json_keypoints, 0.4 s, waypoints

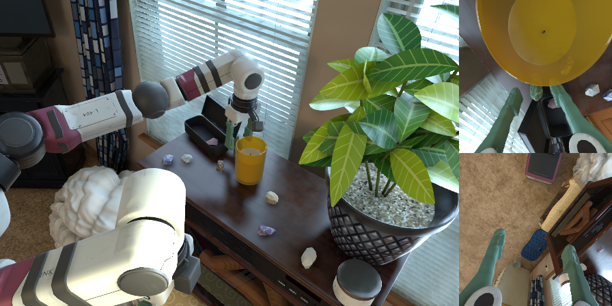R 526 34 1269, 0 0 -100, 0 100 0, 100. L 435 579 1140, -8 4 -100, -50 -87 0, 50. Camera 684 -170 1769, -26 71 -65, 93 37 3
{"right": {"points": [526.4, 33.9, 1389.0, 526.3, -26.2, 1269.0, 526.4, 93.8, 1269.0]}, "left": {"points": [444.8, 574.2, 1259.9, 417.8, 548.7, 1140.5, 452.7, 609.6, 1140.3]}}

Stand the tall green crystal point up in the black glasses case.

{"right": {"points": [526.2, 33.3, 1389.1, 526.2, -26.7, 1269.1, 526.3, 93.3, 1269.1]}, "left": {"points": [445.0, 573.4, 1261.1, 427.8, 565.4, 1141.6, 442.9, 591.6, 1141.6]}}
